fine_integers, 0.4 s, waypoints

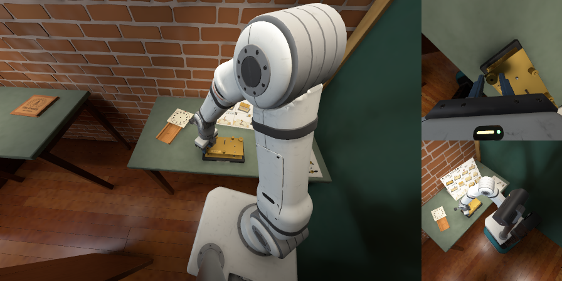R 338 285 88, 0 0 -100, 93 -37 0, 34. Base. Camera -8 169 708, 53 15 -83, 27 -96 0
33777,28511,8811,26037,17577,-20,3376,0,0,0

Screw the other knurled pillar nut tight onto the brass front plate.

33791,28509,8777,14707,27830,57,3375,-1,1,0
